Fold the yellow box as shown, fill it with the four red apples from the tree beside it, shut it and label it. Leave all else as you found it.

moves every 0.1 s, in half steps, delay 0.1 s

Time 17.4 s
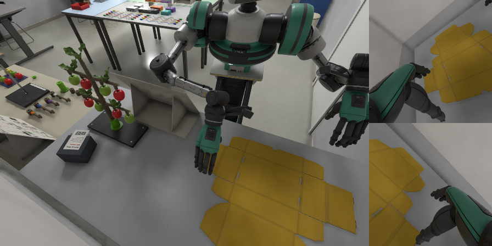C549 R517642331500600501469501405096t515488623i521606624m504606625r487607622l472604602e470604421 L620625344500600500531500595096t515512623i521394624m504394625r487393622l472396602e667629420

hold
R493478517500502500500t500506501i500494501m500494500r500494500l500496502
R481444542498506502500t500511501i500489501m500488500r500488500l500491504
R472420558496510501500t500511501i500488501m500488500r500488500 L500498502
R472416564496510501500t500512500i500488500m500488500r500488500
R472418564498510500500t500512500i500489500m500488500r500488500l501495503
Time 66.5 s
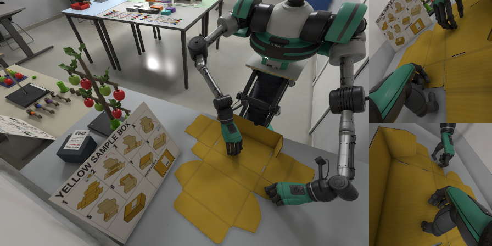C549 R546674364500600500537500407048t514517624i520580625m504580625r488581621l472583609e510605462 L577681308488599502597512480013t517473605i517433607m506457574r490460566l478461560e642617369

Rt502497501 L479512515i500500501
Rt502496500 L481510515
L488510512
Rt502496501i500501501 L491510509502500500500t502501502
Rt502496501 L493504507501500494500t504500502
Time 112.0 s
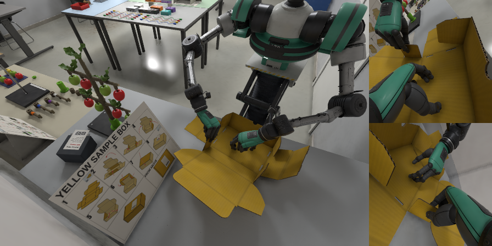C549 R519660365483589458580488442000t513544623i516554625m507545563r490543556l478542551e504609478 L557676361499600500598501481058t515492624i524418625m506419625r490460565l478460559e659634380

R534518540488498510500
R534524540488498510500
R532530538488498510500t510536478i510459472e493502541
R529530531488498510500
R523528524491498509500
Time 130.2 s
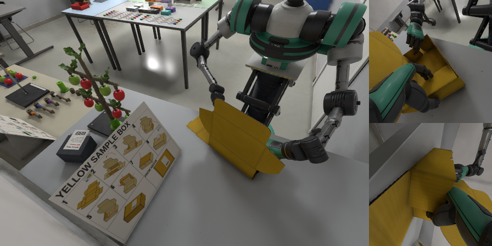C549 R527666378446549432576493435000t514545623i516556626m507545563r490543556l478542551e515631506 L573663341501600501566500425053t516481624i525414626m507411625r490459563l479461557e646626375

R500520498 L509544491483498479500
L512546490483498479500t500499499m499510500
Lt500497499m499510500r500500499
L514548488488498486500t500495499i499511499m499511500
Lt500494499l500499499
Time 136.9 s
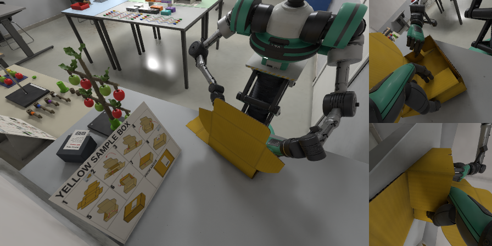C549 R528666378449554434575492435000t513546622i516556626m507545563r490543556l478542551e513629505 L572663344502600502568500426054t515489624i524419626m506419626r490459566l479461559e646628376

L491502507489500490500t501497500
L493506507488502488500t500495500i500502500m500502500
L495512503484502483500t501488499i499504499m500504499r500499498l500500498
L495516503483500481500t501479498i499507499m500508499r500500497
L498520502483500481500t501469495i499511498m500512498l501500497
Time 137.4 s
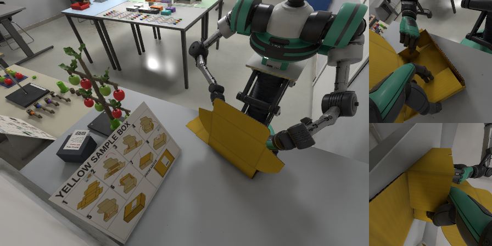C549 R528666378449554434575492435000t513546622i516556626m507545563r490543556l478542551e513629505 L571663345513599489566483427058t515493624i524421625m506420624r490460566l479461559e644627375

L500520500486500484500t502464494i499513499m500514499r500500497
L500520498492500489500t502462493i499514498m500514498r500500497l501499497
Lt502460492i498515498m500515498
Rt509536477i510459473 Li498515498r499500497l500500498
Lt502462493i498514498l500500498
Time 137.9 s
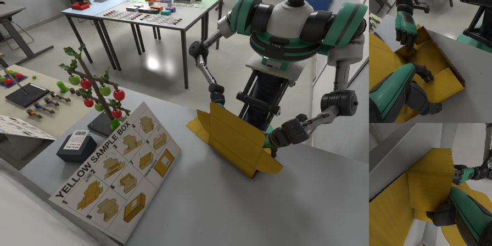C549 R528666378449554434575492435000t513546622i516556626m507545563r490543556l478542551e513629505 L571662345517597484565477428058t516493624i524421625m507420623r491460561l480460555e644626375

Lt502464493m499514498
L502518498501500496500t501471496i499510499m499510499r500500501l500499500
L505516495508500503500t500485499i499502500m500503501r500499503l500500503
L505514495513498508500t499496500i500497500m500498501r500501504l500501503
L507514495514498512500t499498500i500495500m500497501l500501502
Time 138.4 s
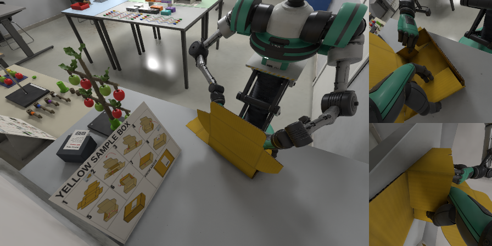C549 R528666378449554434575492435000t513546622i516556626m507545563r490543556l478542551e513629505 L571663345512599490566485427055t516491624i524422625m506419624r490460561l479460555e645627375

R496514501502500502500 L507510495518500515500i500495501m500497502r500501503l500500502
R496510501499498506500 L507506493518500515500t500497501m500497502l500500502
R496508499499498506500 L505506493520500517500m501498501
R494506499497500506500 L505506495520500517500i500501500r500499501l500500502
L505504495520498517500r500499501
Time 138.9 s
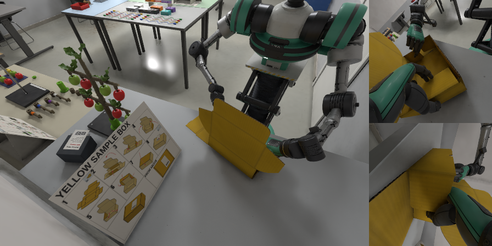C549 R528666378448552432576492436000t514545623i516556626m507545563r490543556l478542551e514630506 L572664344496600508567508427058t515489625i524416626m506416626r490461565l478461558e646628376

L503504494521498520500i500499500
L503506494521500520500t501494499i500501499m499504499r500499500l501500500
L503506496520500517500t501493499i500503500m499505499r500499498l501500498
L500504498512500512500r500500497
L498504500507500505500t500492499i500504500m500505499r500500497l500500497
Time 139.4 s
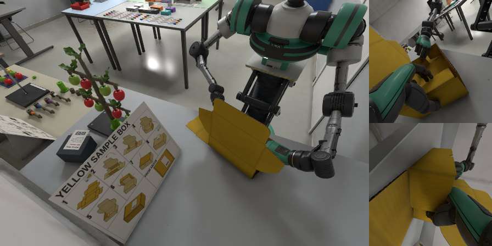C549 R528666378448551432576492436000t514545623i516556626m507545563r490543556l478542551e514630506 L573665344480594526565533431053t515486624i524418625m506418625r490459565l479461558e645628376

L498504502504500503500i500504500r500500497
L498504502502500502500m500504500r500500497l500500498
L498504502502500502500t500495500i500501500m500501501r500500497l501499498
Lt499497500m500499501r500499498
Lt499499500i500499500l500499499
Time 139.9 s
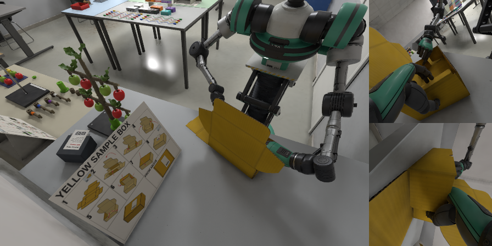C549 R528666378448551432576492436000t514545623i516556626m507545563r490543556l478542551e514630506 L572665344477593528564536432048t515484624i524421625m506421625r490459560l479460554e645628377

Lt499500500i500499500r500500501l500500501
Li500499500r500500502
Lt500496500i500501500m500501500r500500503l500501502
L498506500498500498500t500493500i500502500m500502500
L498508498t500492500i500504500m500503500
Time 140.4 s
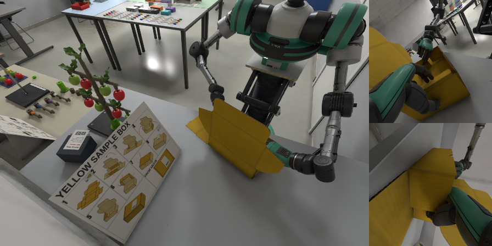C549 R528666378448551432576492436000t514545623i516556626m507545563r490543556l478542551e514630506 L572665344477593528564536432050t515485624i524420625m506420625r490459561l478460556e645628377

L498510498497500495500m500504500l501500501
L499512496t499493499
L499512496497500493500
L501512496495500493500t499492499i500503499m500503499
L501512496495500491500i500504499m500504499
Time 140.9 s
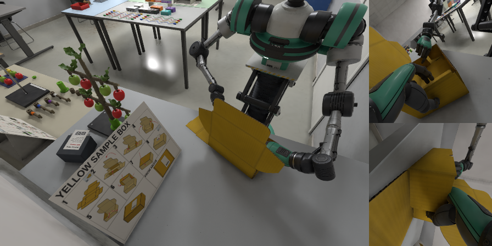C549 R527666378448551432576492436000t514545623i516556626m507545563r490543556l478542551e514630506 L573665343481595524565531430044t515482624i524423625m506423625r490458561l479460556e645628376

L501510496495500491500
L501510496495500491500
L501510496493500491500t499494499i499503500m500503500
L501510496493500491500
L501510496494500489500m500504500
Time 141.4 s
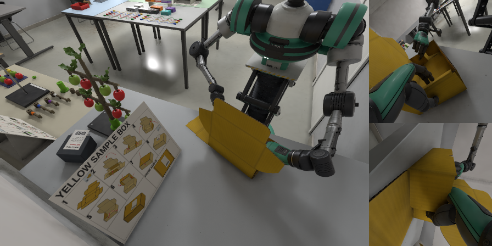C549 R527666378448551432576492436000t514545623i516556626m507545563r490543556l478542551e514630506 L573666342486598517566522428037t514477624i524426625m506425625r490458560l479460556e646628376

L503510496492500489500i500503500
L503510496492500489500i500504500m500504499
Lt500497500m500505499
Rt506536477 L503510494i500504500
hold
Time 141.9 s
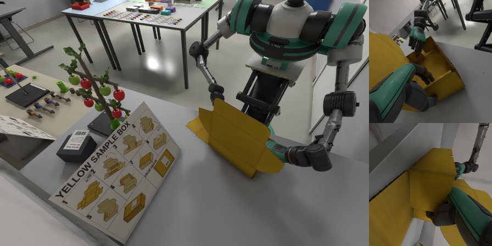C549 R527666378448551432576492436000t514545623i516556626m507545563r490543556l478542551e514630506 L574666342493599511567513427032t514475623i523427625m506427625r490458560l479461557e646628376

Lt500497500i500505499m500505499
L503510496501500496500
R496506497 L503512496495500491500
L500514498488500484500t500496499m500504499
L498514500485500481500i499504499m500504499
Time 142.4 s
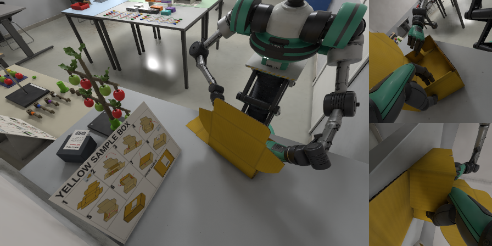C549 R527666378448551432576492436000t514545623i516556626m507545563r490543556l478542551e514630506 L574666342498600506567506426028t514473624i524430625m507429625r490458560l479461557e646628376

L498514500485500481500
L500514500486500484500
L500514498486500484500t500497500i500502500
L500514498488500486500t501496500m500503500
L500512498488500488500t501495499i500502500
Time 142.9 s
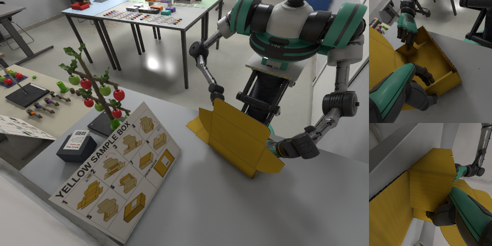C549 R527666378448551432576492436000t514545623i516556626m507545563r490543556l478542551e514630506 L573668342510599493566488426025t514472623i523432624m507431624r490459562l479460557e646627376

L502510498488500488500
L502508498490500488500t500494499i500503500r500500499l500500499
L502508498493500491500t500494499m500504499
Lt501493499i500503500m500505499
L505506497t501491498i499503499
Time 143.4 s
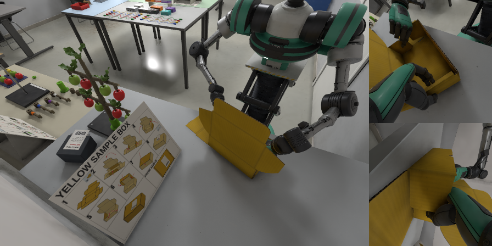C549 R527666378448551432576492436000t514545623i516556626m507545563r490543556l478542551e514630506 L574668342518597485565477428023t514471624i523433625m507432624r490459562l479461556e645627375

Lt501488497i499506499m499507499
Lt501487497i499507499m499508498
Lt501487496m499509497r499500499l500499499
L503506496t502485496i500508498m500510497
Lt502484496i499509498m500510497
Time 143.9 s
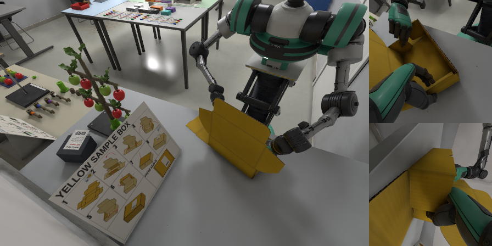C549 R527666378448551432576492436000t514545623i516556626m507545563r490543556l478542551e514630506 L574669342518597485565477428020t514469623i523434625m506433625r490459561l479460555e645627375

Lt502483495m500511497r500500499
Lt502482494i499510497m499512496
Lt502481494i499511497m499512496l501500499
Lt502479493i499512496m499513495
hold
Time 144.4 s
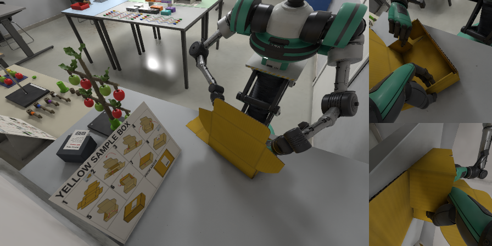C549 R527666378448551432576492436000t514545623i516556626m507545563r490543556l478542551e514630506 L574669342518597485565477428018t514468624i523436625m506434625r490459560l479460555e645627375

Lt503477491i499512496m500514494r500499499l500500499
hold
Lt503475491i498513496
hold
Lt503474490i498513496m499515494r500500499
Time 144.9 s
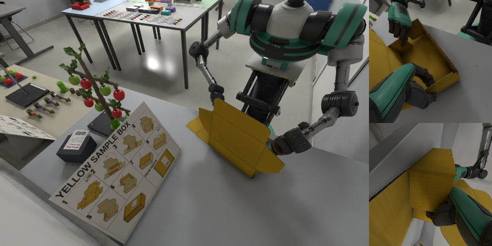C549 R528666378448551432576492436000t514545623i516556626m507545563r490543556l478542551e514630506 L574669341518597485565476428015t514467623i523437624m507436625r490458559l478460554e645627375

L502502498507498507500t503472488i498514495
L505498497518498517500t504471488m499515493l500499499
L505494493525498522500t504470487
L505494493526498524500t504467485m499512494
L505496493525498524500t505464483m499509496r500501499
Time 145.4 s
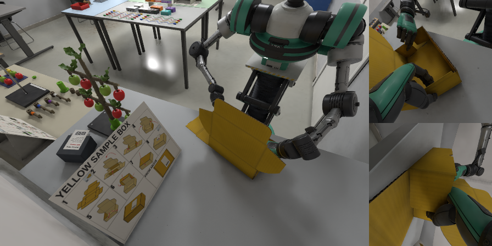C549 R527666378448551432576492436000t514545623i516556626m507545563r490543556l478542551e514630506 L574668342507600497567493426013t514470624i522442623m507442623r490456559l478459553e646627375

L507500491523496522500t505461482
L508504489523496520500t504460480
L507508491525496520500t504459480i499509497l500500499
L507510493520496513500t504458479m499507497
Lt504458478i499510496m499508496r500502499
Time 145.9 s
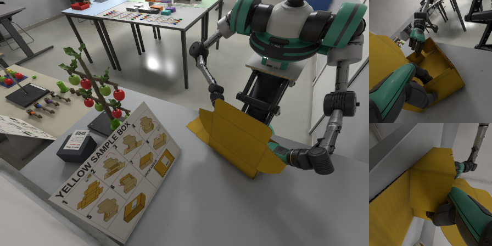C549 R527666378447551432576492436000t514545623i516556626m507545563r490543556l478542551e514630506 L574666341488598514565518426012t515470625i522443623m506444623r490455559l478459552e646627375

Lt504457477r500501499
Lt504456476i499511495
Lt503463483i500501500m500501500r500500501l501500500
Lt498507500i499500500m500501500
Lt497524499i500501500m500501500
Lt497527500i500503499m500503499r500501500
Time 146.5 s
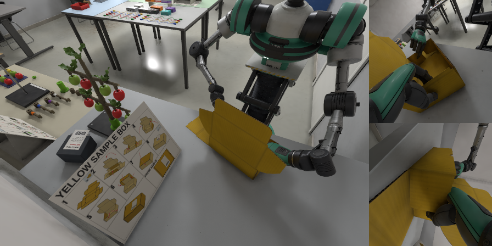C549 R527666378447551432576492435000t514545623i516556626m507545563r490543556l478542551e514630506 L574666341488598515565519427015t515472624i522442624m506442624r489454559l479459552e646627376

L505514495506496499500t499520499
Lt500507499
Lt500496500m500502499
Lt500493501
Lt500493501
